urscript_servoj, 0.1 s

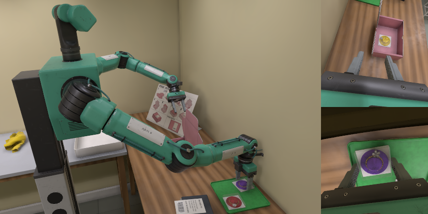R joints 53 16 -50 44 46 -81 15, 739 -253 25, -1 -1 -100, 5 -100 1, 73. L joints 86 56 -110 88 139 -51 -85, 609 255 220, -1 -71 -70, -100 1 0, 50. Torso joints 775. Base. Camera 145 -1055 807, 23 90 -37, 96 -27 -5
servoj([0.9188, 0.2870, -0.8771, 0.7606, 0.8076, -1.4126, 0.2681]) # right
rq_move(85) # right
servoj([1.5078, 0.9756, -1.9149, 1.5406, 2.4182, -0.8976, -1.4755]) # left
rq_move(139) # left
set_torso([0.775])
set_base([0.000, 0.000, 0.0000])

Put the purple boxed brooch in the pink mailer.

servoj([0.9143, 0.3116, -0.8696, 0.8277, 0.8111, -1.4509, 0.2918]) # right
rq_move(91) # right
servoj([1.5083, 0.9762, -1.9152, 1.5420, 2.4176, -0.8970, -1.4748]) # left
set_base([0.000, 0.000, -0.0002])
